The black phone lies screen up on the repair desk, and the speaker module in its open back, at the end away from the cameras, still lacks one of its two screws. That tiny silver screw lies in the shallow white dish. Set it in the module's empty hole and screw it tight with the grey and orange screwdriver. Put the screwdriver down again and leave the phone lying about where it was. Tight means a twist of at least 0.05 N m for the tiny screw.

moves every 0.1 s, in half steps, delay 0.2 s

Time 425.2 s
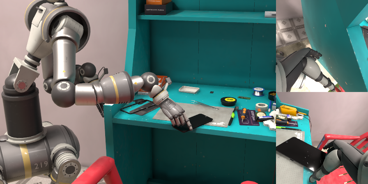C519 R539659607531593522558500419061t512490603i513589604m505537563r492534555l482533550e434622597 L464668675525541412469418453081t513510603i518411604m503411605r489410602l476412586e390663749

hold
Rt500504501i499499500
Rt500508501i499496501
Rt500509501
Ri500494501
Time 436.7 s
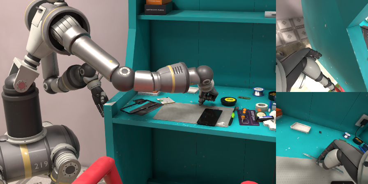C519 R566659662476594524570500572000t514529604i514541605m505537557r492533552l482533547e486617621 L463668675525541412469418453081t513510603i518411604m503411605r489410602l476412586e390663749

Rt500513495i502490495r499500498
R501504502t501516494i503486493m500501499r499501499
R501502502t501518493i503485492
R501496502t501518493i503484492m500500502r500502501l500500501
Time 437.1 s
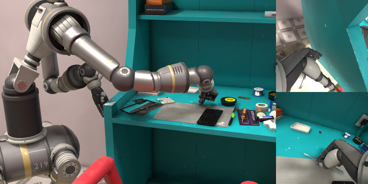C519 R566659662476594524570500572000t514530604i514540605m505537555r492533550l482534545e486617621 L463668675525541412469418453081t513510603i518411604m503411605r489410602l476412586e390663749

R499492503t501518493i503484492
R500488500499500498500t502519492i503483491
R503488496495500496500t502520491i503482490
R508490494487500488500t503520491i504480489r500500499
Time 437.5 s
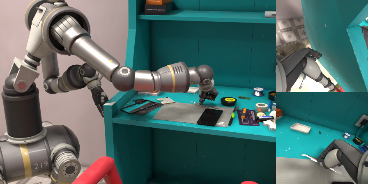C519 R566658662476594524569500572000t513533604i515540604m505537556r492535550l482534545e486617621 L464668675525541412469418453081t513510603i518411604m503411605r489410602l476412586e390663749

R511492490481500481500t503518492i503482490m500501498r500500498l500501499
R512494487479500477500m500500498l500501498
R512494487477500476500m500500498r500501498e488482477
R511496490480500479500m500500498
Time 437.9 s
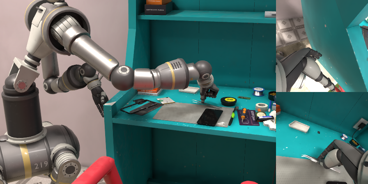C519 R568656661484597516569500572000t512533604i515539604m505537556r492535550l482534545e485615619 L464668675525541412469418453081t513510603i518411604m503411605r489410602l476412586e390663749

R508496494486500485500r500501498l500500499
R504500498492500493500m500501499
hold
hold
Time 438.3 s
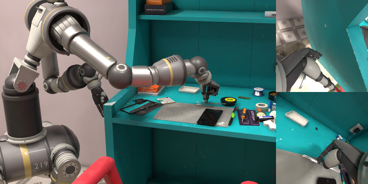C519 R571655658499600501569500572000t512533604i515539604m505537553r492536548l482535544e483612615 L464668675525541412469418453081t513510603i518411604m503411605r489410602l476412586e390663749

Rt503517493i503483491
Rt503514495i502489495
Rt502499501i499508502m500499502r500500501
Rt501479504i498530504m500499505r500500503l501500501
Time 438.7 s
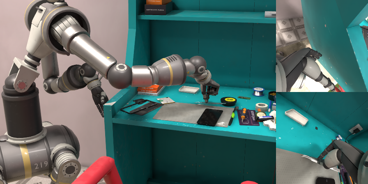C519 R571655658500600500569500572000t512533604i515539604m505538553r492536547l481535543e483612615 L464668675525541412469418453081t513510603i518411604m503411605r489410602l476412586e390663749

Rt499464501i497542501m500499507r500497504l501498503
Rt500463499i499541497r500498507l501498506
Rt500472496m500500502l500499503
Rm500500503l500500502
